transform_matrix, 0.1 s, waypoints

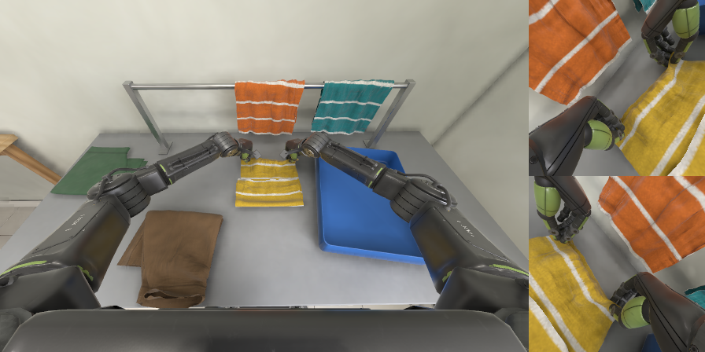R 633 -114 38, 8 0 -100, 94 34 8, 0, tips 18 45 122, 22 59 126, 4 57 125, -12 53 122, -27 55 109. L 634 76 37, 9 1 -100, -93 35 -8, 0, tips 15 -43 124, 21 -53 126, 4 -51 125, -12 -50 122, -27 -52 109. Base. Head 0 52. Camera 100 0 612, 61 0 -79, 0 -100 0
right matrix: -0.335 0.938 0.083 0.633 0.942 0.336 0.002 -0.114 -0.026 0.078 -0.997 0.038; gripper: 0.000; thumb: 0.018 0.045 0.122; index: 0.022 0.059 0.126; middle: 0.004 0.057 0.125; ring: -0.012 0.053 0.122; little: -0.027 0.055 0.109
left matrix: -0.352 -0.932 0.088 0.634 -0.935 0.354 0.008 0.076 -0.038 -0.079 -0.996 0.037; gripper: 0.000; thumb: 0.015 -0.043 0.124; index: 0.021 -0.053 0.126; middle: 0.004 -0.051 0.125; ring: -0.012 -0.050 0.122; little: -0.027 -0.052 0.109
base: 0.000 0.000 0.000
head: 0.000 0.908

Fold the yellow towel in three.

right matrix: -0.336 0.939 0.076 0.633 0.942 0.337 0.002 -0.114 -0.024 0.072 -0.997 0.037; thumb: 0.017 0.058 0.116; index: 0.020 0.045 0.120; middle: 0.004 0.053 0.123; ring: -0.012 0.052 0.122; little: -0.027 0.054 0.109
left matrix: -0.352 -0.932 0.084 0.635 -0.935 0.354 0.006 0.076 -0.035 -0.077 -0.996 0.036; gripper: 0.015; thumb: 0.015 -0.027 0.124; index: 0.021 -0.068 0.127; middle: 0.004 -0.065 0.126; ring: -0.013 -0.067 0.123; little: -0.029 -0.069 0.110
base: -0.001 0.000 0.000
